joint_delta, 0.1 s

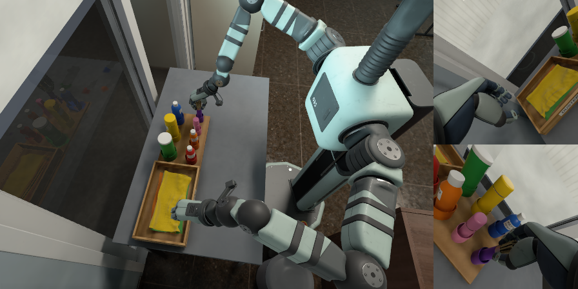R joints 119 27 22 110 25 28 -13, 524 -236 101, 0 -1 -100, 99 -11 0, 16, tips 13 23 105, 17 52 105, 3 53 105, -10 47 103. L joints 100 65 88 105 54 13 -68, 563 277 257, 13 -5 -99, -96 25 -14, 24, tips 12 -21 104, 17 -58 105, 3 -58 105, -10 -58 102. Torso joints 804. Base. Camera 500 461 971, -5 -50 -87, -100 7 1

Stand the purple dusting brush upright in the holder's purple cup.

R497499500499499502500485t500509498i500497499m500494497r500500500 L500500500500500500500501t501501501i500499500m500499501r500501500 B500500500
